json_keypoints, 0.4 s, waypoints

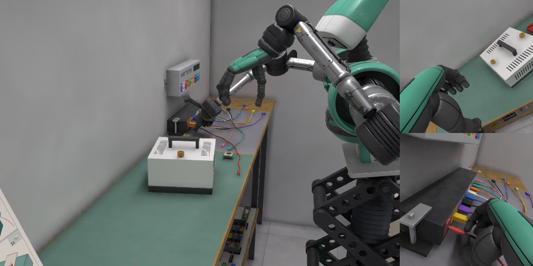R 650 -303 25, 44 -25 -86, -1 -96 27, 0, tips 17 36 107, 19 55 109, 7 44 74, -10 40 66, -21 39 59. L 373 331 308, 0 0 -100, -100 0 0, 61, tips 15 -9 125, 21 -85 126, 4 -85 125, -12 -86 122, -27 -87 110. Base. Camera 247 1326 538, 22 -93 -30, -97 -23 1
{"right": {"points": [597.0, -273.6, 128.7, 650.3, -293.3, 22.5, 650.0, -312.6, 27.9], "thumb": [17.4, 36.1, 106.7], "index": [18.6, 54.9, 108.7], "middle": [6.6, 44.0, 74.3], "ring": [-9.8, 40.4, 65.9], "little": [-21.2, 39.3, 59.1]}, "left": {"points": [373.1, 331.5, 427.6, 332.7, 331.5, 307.6, 413.4, 331.4, 307.6], "thumb": [15.3, -9.2, 124.5], "index": [20.9, -85.0, 125.6], "middle": [4.1, -84.7, 125.3], "ring": [-12.4, -85.6, 121.6], "little": [-27.0, -87.1, 109.5]}, "base": [0.0, 0.0, 0.000]}

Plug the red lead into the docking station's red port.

{"right": {"points": [603.4, -272.9, 127.6, 657.5, -292.3, 21.7, 656.6, -311.6, 26.7], "thumb": [20.2, 56.7, 92.9], "index": [23.5, 34.7, 93.4], "middle": [6.6, 44.0, 71.3], "ring": [-9.8, 40.4, 62.9], "little": [-21.2, 39.3, 57.1]}, "left": {"points": [373.2, 331.6, 427.6, 332.8, 331.7, 307.6, 413.5, 331.6, 307.5], "thumb": [15.4, -8.9, 124.5], "index": [20.9, -84.4, 125.6], "middle": [4.1, -84.4, 125.3], "ring": [-12.4, -85.8, 121.6], "little": [-27.0, -87.2, 109.5]}}
